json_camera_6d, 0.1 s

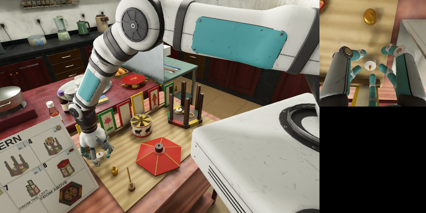R -265 209 761, 4 83 56, -99 -4 13, 54, tips 0 -39 147, 44 -15 147, 14 20 147, -25 34 147, -39 -12 147. Base. Camera 642, -3 -83 -56
{"arm": {"position": [-0.265, 0.209, 0.761], "rotation": [-0.133, 0.561, -0.817, -0.990, -0.044, 0.131], "gripper": 0.054, "thumb": [0.000, -0.039, 0.147], "index": [0.044, -0.015, 0.147], "middle": [0.014, 0.020, 0.147], "ring": [-0.025, 0.034, 0.147], "little": [-0.039, -0.012, 0.147]}, "base": [0.000, 0.000, 0.000]}

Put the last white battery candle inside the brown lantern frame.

{"arm": {"position": [-0.265, 0.221, 0.770], "rotation": [-0.133, 0.562, -0.817, -0.990, -0.045, 0.130], "gripper": 0.055, "thumb": [0.000, -0.039, 0.147], "index": [0.044, -0.015, 0.147], "middle": [0.015, 0.020, 0.146], "ring": [-0.025, 0.034, 0.147], "little": [-0.038, -0.012, 0.147]}, "base": [0.000, 0.000, 0.000]}
